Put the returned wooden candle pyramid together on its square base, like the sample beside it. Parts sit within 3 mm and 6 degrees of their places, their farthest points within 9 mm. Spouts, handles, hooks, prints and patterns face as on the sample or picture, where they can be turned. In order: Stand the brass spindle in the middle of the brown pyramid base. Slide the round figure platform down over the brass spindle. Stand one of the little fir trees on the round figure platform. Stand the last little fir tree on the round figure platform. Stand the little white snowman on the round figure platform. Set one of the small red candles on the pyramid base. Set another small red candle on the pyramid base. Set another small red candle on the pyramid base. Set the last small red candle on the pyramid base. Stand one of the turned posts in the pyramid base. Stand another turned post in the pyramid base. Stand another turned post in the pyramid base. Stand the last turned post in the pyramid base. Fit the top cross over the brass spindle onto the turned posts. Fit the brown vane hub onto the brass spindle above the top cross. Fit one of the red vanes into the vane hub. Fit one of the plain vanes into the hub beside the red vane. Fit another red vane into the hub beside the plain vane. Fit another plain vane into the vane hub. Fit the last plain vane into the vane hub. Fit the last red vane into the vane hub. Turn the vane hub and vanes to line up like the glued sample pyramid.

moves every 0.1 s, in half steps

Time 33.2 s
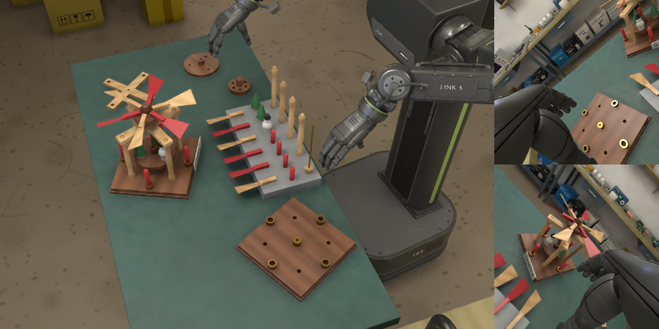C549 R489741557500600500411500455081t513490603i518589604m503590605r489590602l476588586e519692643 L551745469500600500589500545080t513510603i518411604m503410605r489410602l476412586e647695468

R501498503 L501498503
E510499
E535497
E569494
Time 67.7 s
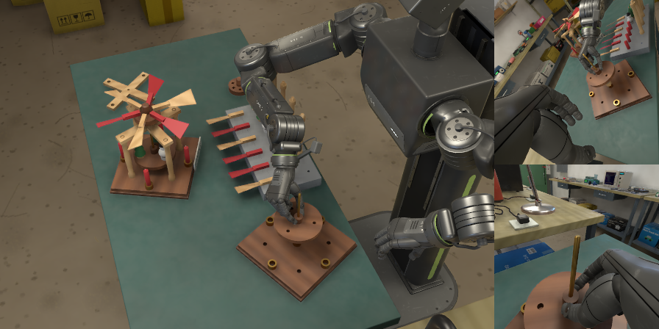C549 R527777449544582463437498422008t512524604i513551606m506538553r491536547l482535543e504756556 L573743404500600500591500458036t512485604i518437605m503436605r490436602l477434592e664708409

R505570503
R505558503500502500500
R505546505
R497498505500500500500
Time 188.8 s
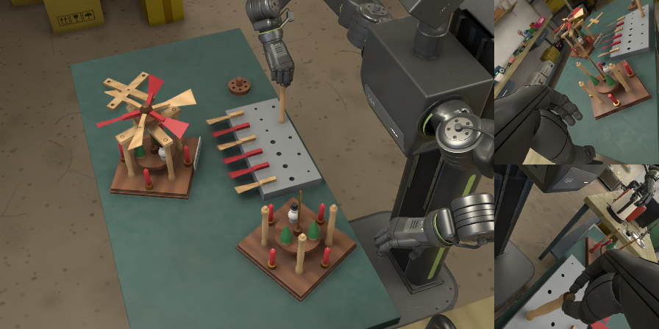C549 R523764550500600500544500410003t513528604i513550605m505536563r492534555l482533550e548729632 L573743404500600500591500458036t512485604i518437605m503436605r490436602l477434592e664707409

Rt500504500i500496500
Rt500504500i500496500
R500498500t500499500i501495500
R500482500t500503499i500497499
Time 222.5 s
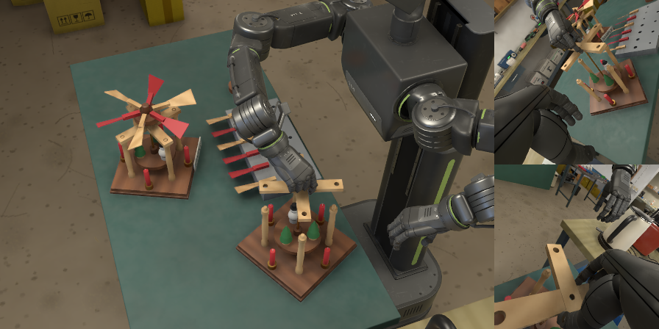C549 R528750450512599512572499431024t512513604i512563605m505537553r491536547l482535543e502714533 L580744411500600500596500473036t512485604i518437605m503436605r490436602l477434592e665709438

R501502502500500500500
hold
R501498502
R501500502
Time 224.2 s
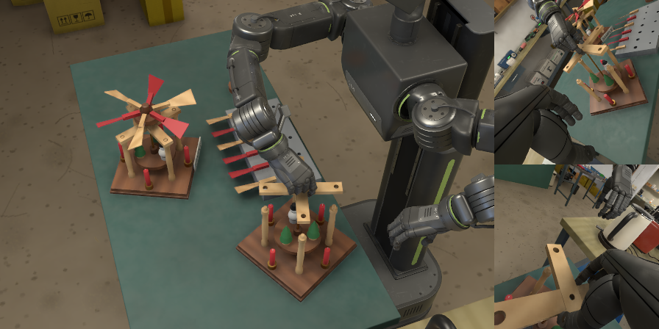C549 R528752450513598512571499430024t512513604i512563605m505537553r491536547l482535543e502716533 L580744411500600500596500473036t512485604i518437605m503436605r490436602l477434592e665709438

R503502503
R503506503
R501508504
R501508504
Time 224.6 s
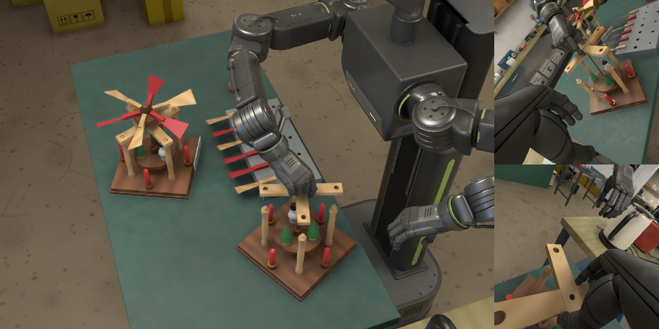C549 R528754450513598512571500430024t512513604i512563605m505537553r491536547l482535543e502716533 L580744411500600500596500473036t512485604i518437605m503436605r490436602l477434592e665709438

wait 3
R501498502
hold
R501500502
R502510499e503502495
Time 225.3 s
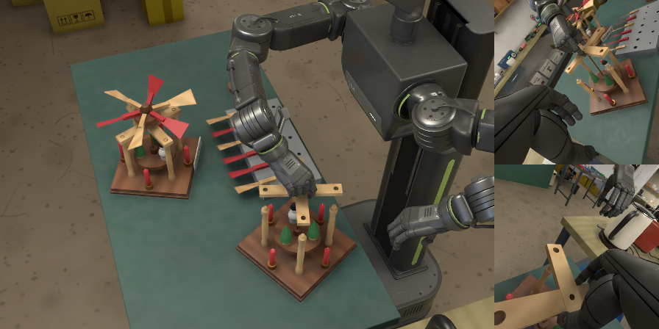C549 R528754450513598512571499430024t512513604i512563605m505537553r491536547l482535543e501717533 L580744411500600500596500473036t512485604i518437605m503436605r490436602l477434592e665709438

R502524494e504510491
R503532490e506518485
R500534492e505518489
R502532494498500499500e503520488
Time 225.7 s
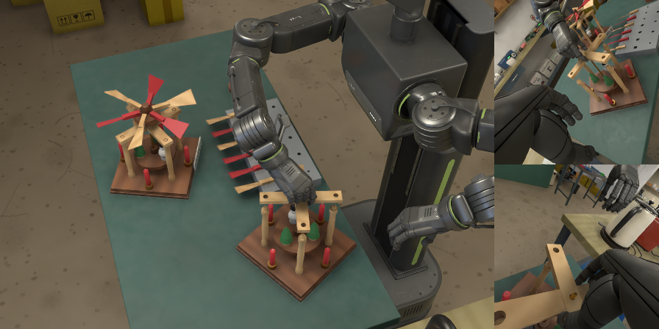C549 R529759449513598512571500430024t512513604i512563605m505537553r491536547l482535543e502719532 L580744411500600500596500473036t512485604i518437605m503436605r490436602l477434592e665709438

R502528501e500516492
R501516502e501508498
hold
R501500502500500500500
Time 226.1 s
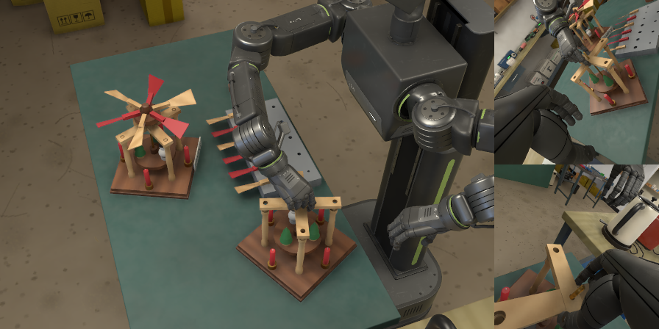C549 R528763448513598512572499430024t512513604i512563605m505537553r491536547l482535543e502721532 L580744411500600500596500473036t512485604i518437605m503436605r490436602l477434592e665709438

hold
hold
R501500502
R501502502
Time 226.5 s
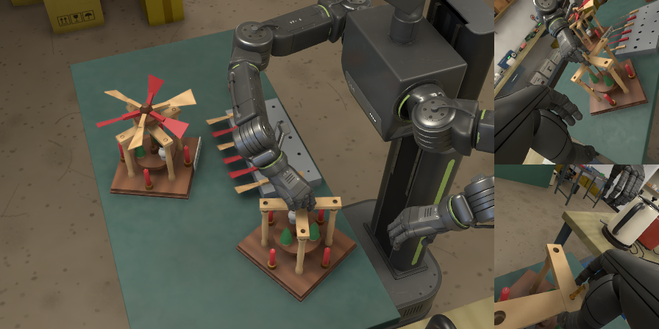C549 R529763448513598512572499430024t512513604i512563605m505537553r491536547l482535543e502721531 L580744411500600500596500473036t512485604i518437605m503436605r490436602l477434592e665709438

hold
hold
hold
R501502502
R501504502
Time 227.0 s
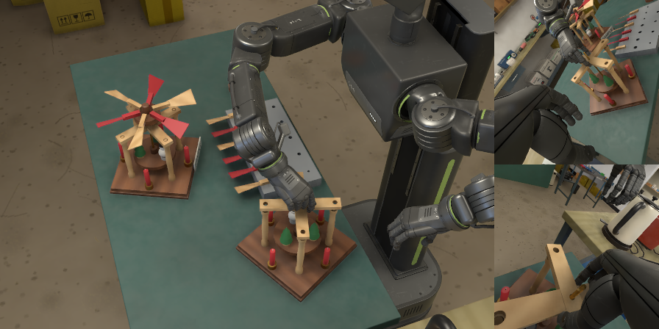C549 R529764448513598512572499430024t512513604i512563605m505537553r491536547l482535543e502721531 L580744411500600500596500473036t512485604i518437605m503436605r490436602l477434592e665709438

R501506502
R501506502
R501506502
hold
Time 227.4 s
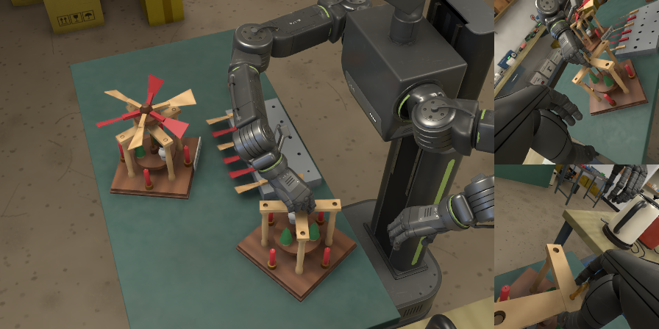C549 R529765448513598512572499430024t512513604i512563605m505537553r491536547l482535543e502722531 L580744411500600500596500473036t512485604i518437605m503436605r490436602l477434592e665709438

hold
hold
R501504502
R501510502t502512499i502487498r500501500l500501500
hold
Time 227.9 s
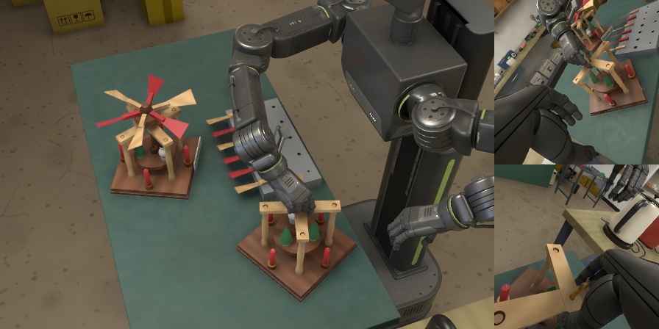C549 R529766448513598512572499430024t512513604i513563605m505537553r491536547l482535543e502722531 L580744411500600500596500473036t512485604i518437605m503436605r490436602l477434592e665709438

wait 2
Rt501510499i501491498
R501500504t500503500i500497500
Rt500499500i500501500
R501496502t500499500i500501500
R498478501t500498500i500502500
R496454499t500499500i501500500
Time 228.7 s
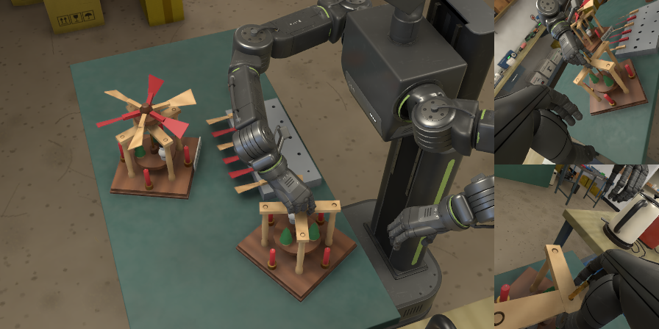C549 R528765448513598512572499430028t512511605i513565605m505537553r491536547l482535543e502723531 L580744411500600500596500473036t512485604i518437605m503436605r490436602l477434592e665709438

R494424498i501500500
R498406501498502501500t500501500i500501500m500499503r500499502l500499502e508448500
R494400523497506503500m500500505l500499503
R489412549497508503500t500502500m500500505r500498505l501498504
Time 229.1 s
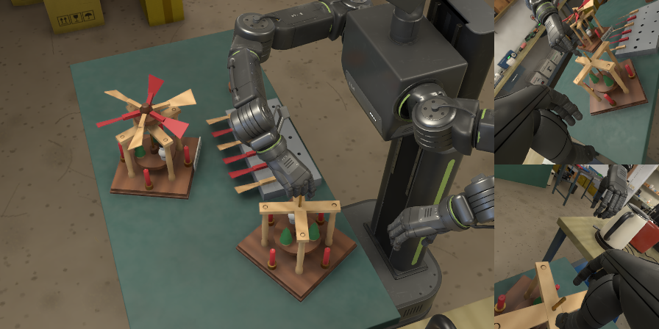C549 R527751448513599511571499429027t513511605i513565605m505537555r492535549l481535545e503715532 L580744411500600500596500473036t512485604i518437605m503436605r490436602l477434592e666709438

R483452582497510503500m500500505r500499504l500499502
R476496607498508501500m500500504l501498503e451486609
R471528621499508502500m500500504r500500502
R472540625499506502500r500500502l501499502
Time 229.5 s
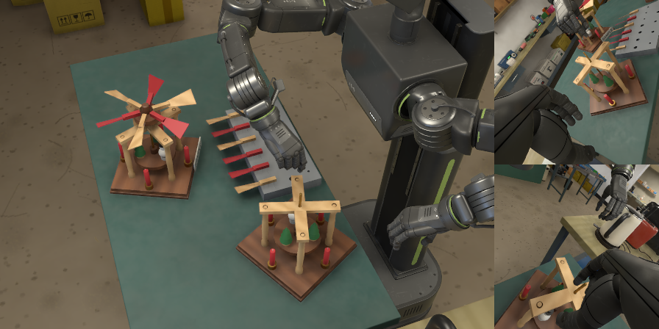C549 R523748466511599508566499425026t513512605i513566605m505537562r492534553l482532548e495711549 L580744411500600500596500473036t512485604i518437605m503436605r490436602l477434592e665709438

R472542625499506504500
R474542625499506504500r500500502l500500501e477516628
R474542625499508502500e487516629
R472542625499508502500
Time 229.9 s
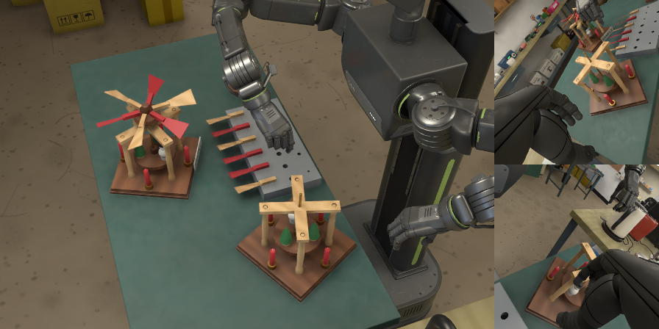C549 R518755485509599507563499423026t513513605i513566605m505537562r492534555l482532549e490713572 L580744411500600500596500473036t512485604i518437605m503436605r490436602l477434592e666709438

R472542625499506502500l500501501
R472544625499506502500
R472544625499506502500e525528624
R472544625499506502500e536528625
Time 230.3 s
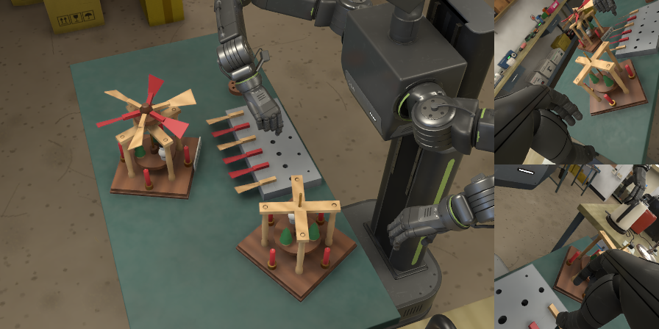C549 R512763508508600505560499420026t513513605i513566605m505537562r492534555l482533550e492719595 L580744411500600500596500473036t512485604i518437605m503436605r490436602l477434592e665709438

R474542625499506504500e547524622
R474544625501506504500
R474544625501508504500
R472544625499508502500
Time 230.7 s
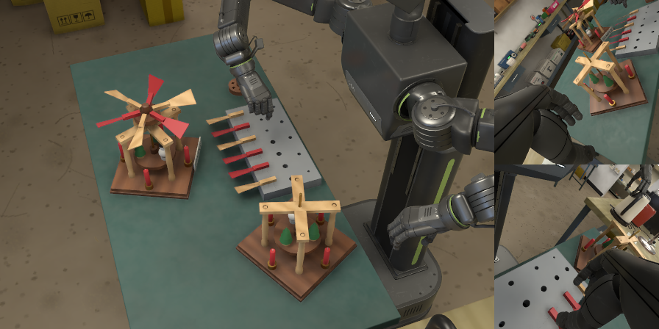C549 R507770530506600503556500417026t513513605i513566605m505537562r492534555l482533550e501724616 L580744411500600500596500473036t512485604i518437605m503436605r490436602l477434592e665709438

R472544625499508502500
R472542625499506502500
R474542625501506504500
R474542623501506504500
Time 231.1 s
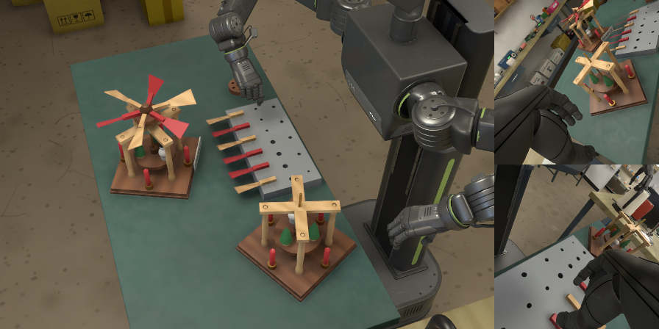C549 R502777551504600502552499415026t513513605i513566605m505537562r492534555l482533550e516728633 L580744412500600500596500473036t512485604i518437605m503436605r490436602l477434592e665709438

R474544623499506504500
R472544623499506502500
R472544625499506502500
R472544625501508502500
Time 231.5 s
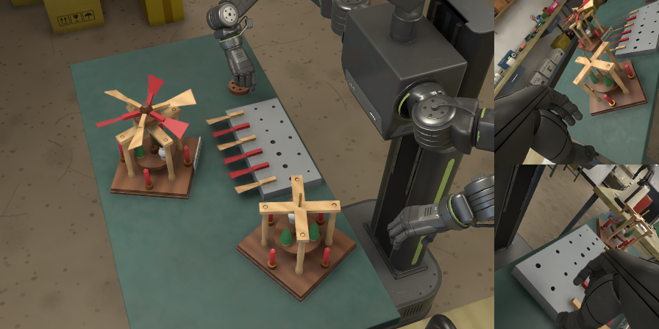C549 R497785572503600500549499413026t513513605i513566605m505537562r492534555l482533550e530730643 L580744412500600500596500473036t512485604i518437605m503436605r490436602l477434592e665709438

R472542623501508504500
R474540617501506504500
R479534598499504502500
R485526573499504502500
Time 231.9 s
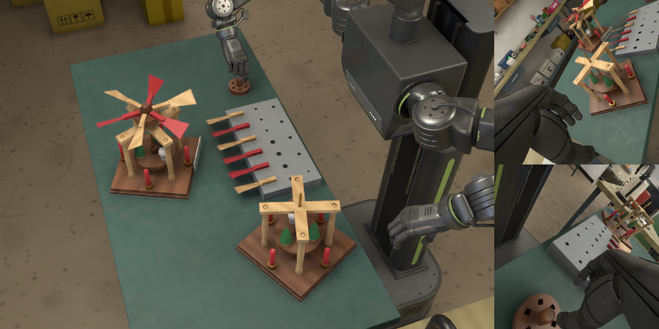C549 R493791591501600499545499411026t513513605i513566605m505537562r492534555l482533550e539730647 L580743412500600500596500473036t512485604i518437605m503436605r490436602l477434592e665709438

R491516543
hold
hold
hold
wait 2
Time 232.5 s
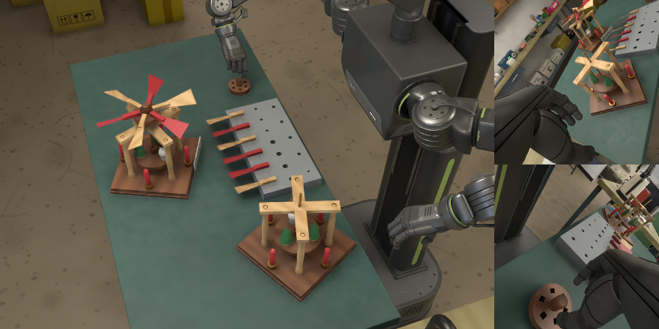C549 R492792594500600500544500410026t513513605i513566605m505537562r492534555l482533550e541729647 L580743412500600500596500473036t512485604i518437605m503436605r490436602l477434592e665709438

hold
R501500498
hold
R501500498
R501500498
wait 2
R500516500
R500532500t500503500i499497500
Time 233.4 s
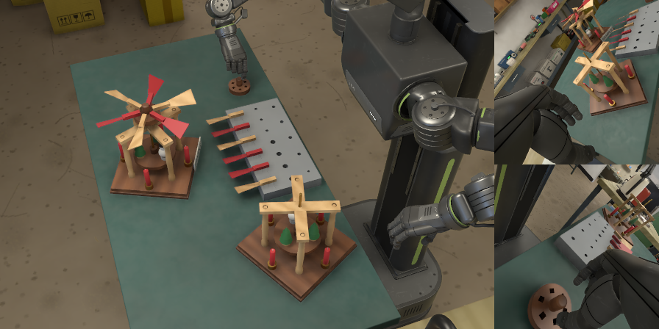C549 R492793594500600500544500410026t513513605i513566605m505537562r492534555l482533550e541730647 L580743412500600500596500473036t512485604i518437605m503436605r490436602l477434592e665709438

R500542500t500505500i499495500
R501538498t500505500i500495500
R502526499t500505500i500494500
Rt500505500i500494500
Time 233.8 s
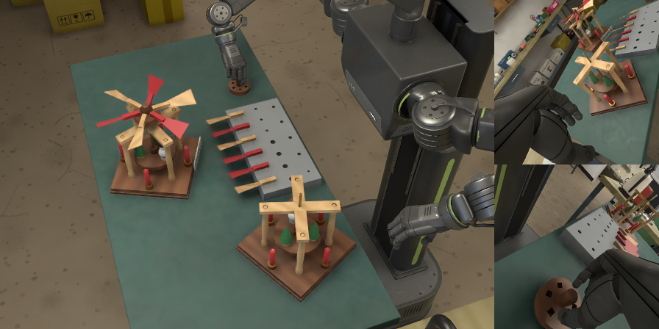C549 R492799594500600500545499410019t513517605i513561606m505537562r492534555l482533550e538730646 L580743412500600500596500473036t512485604i518437605m503436605r490436602l477434592e665709438

Rt500505500i500494500
R500498500t500505500i500494500
Rt500505500i501494500
Rt500505500i501494500
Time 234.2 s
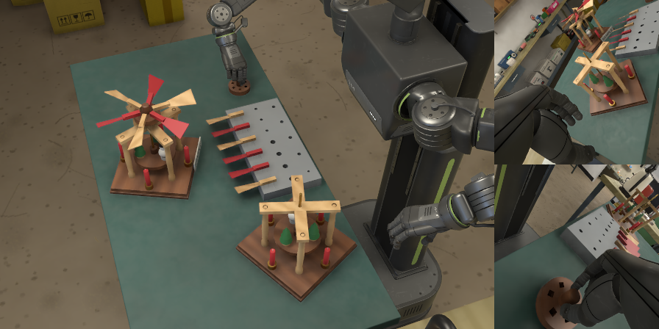C549 R492800594500600500544500410009t513523605i513553606m505537562r492534555l482533550e538730646 L580743412500600500596500473036t512485604i518437605m503436605r490436602l477434592e665709438

Rt500505500i501494500
R500496500t500503499i500496499
R502480499t500508498i501492497m500500498r500500498l500500498
R504462491t501511496i502489495m500500497l501500498
